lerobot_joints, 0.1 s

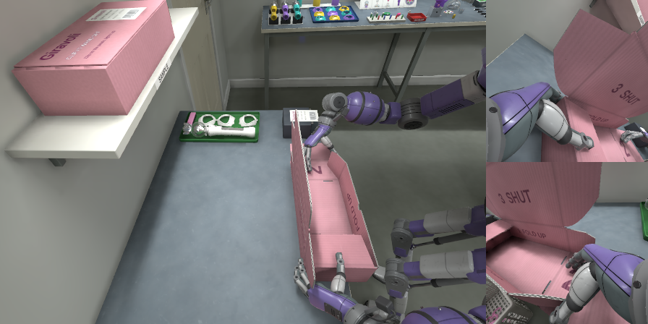R joints 57 14 -29 86 63 -81 8, 472 21 838, -51 40 -76, 76 63 -18, 92, tips 15 -9 123, 21 94 127, 4 103 126, -10 98 121. L joints 5 24 46 98 95 -72 14, 368 392 872, 34 -88 -34, -89 -41 18, 80, tips 35 0 124, 21 -94 126, 4 -97 125, -13 -99 122. Torso joints 427. Base. Camera 374 705 1552, 37 -58 -73, -88 -48 -6
{"right_j1.pos": 56.6, "right_j2.pos": 13.8, "right_j3.pos": -28.9, "right_j4.pos": 85.9, "right_j5.pos": 62.9, "right_j6.pos": -81.3, "right_j7.pos": 7.9, "right_grip.pos": 96, "right_thumb_x.pos": 14.9, "right_thumb_y.pos": -8.6, "right_thumb_z.pos": 122.9, "right_index_x.pos": 20.7, "right_index_y.pos": 93.8, "right_index_z.pos": 126.5, "right_middle_x.pos": 4.0, "right_middle_y.pos": 103.0, "right_middle_z.pos": 125.6, "right_ring_x.pos": -10.2, "right_ring_y.pos": 98.5, "right_ring_z.pos": 121.2, "left_j1.pos": 5.1, "left_j2.pos": 23.8, "left_j3.pos": 46.3, "left_j4.pos": 98.3, "left_j5.pos": 94.9, "left_j6.pos": -71.8, "left_j7.pos": 13.7, "left_grip.pos": 84, "left_thumb_x.pos": 35.3, "left_thumb_y.pos": -0.1, "left_thumb_z.pos": 124.4, "left_index_x.pos": 20.7, "left_index_y.pos": -94.1, "left_index_z.pos": 126.1, "left_middle_x.pos": 3.9, "left_middle_y.pos": -96.7, "left_middle_z.pos": 125.3, "left_ring_x.pos": -12.6, "left_ring_y.pos": -98.8, "left_ring_z.pos": 121.6, "t1.pos": 427.5, "forward.pos": 0.0, "left.pos": 0.0, "turn_left.pos": 0.0}

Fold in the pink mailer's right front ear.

{"right_j1.pos": 57.3, "right_j2.pos": 13.1, "right_j3.pos": -29.7, "right_j4.pos": 85.0, "right_j5.pos": 61.7, "right_j6.pos": -81.5, "right_j7.pos": 9.2, "right_grip.pos": 85, "right_thumb_x.pos": 14.9, "right_thumb_y.pos": -0.6, "right_thumb_z.pos": 124.9, "right_index_x.pos": 20.7, "right_index_y.pos": 89.8, "right_index_z.pos": 126.5, "right_middle_x.pos": 4.0, "right_middle_y.pos": 100.6, "right_middle_z.pos": 125.4, "right_ring_x.pos": -12.2, "right_ring_y.pos": 96.7, "right_ring_z.pos": 122.0, "left_j1.pos": 5.4, "left_j2.pos": 22.7, "left_j3.pos": 46.1, "left_j4.pos": 97.4, "left_j5.pos": 94.9, "left_j6.pos": -71.3, "left_j7.pos": 11.3, "left_grip.pos": 69, "left_thumb_x.pos": 16.3, "left_thumb_y.pos": -6.1, "left_thumb_z.pos": 125.4, "left_index_x.pos": 20.7, "left_index_y.pos": -92.1, "left_index_z.pos": 126.1, "left_middle_x.pos": 3.9, "left_middle_y.pos": -95.7, "left_middle_z.pos": 125.3, "left_ring_x.pos": -12.6, "left_ring_y.pos": -97.7, "left_ring_z.pos": 121.7, "t1.pos": 426.9, "forward.pos": 0.1, "left.pos": 0.0, "turn_left.pos": 0.0}
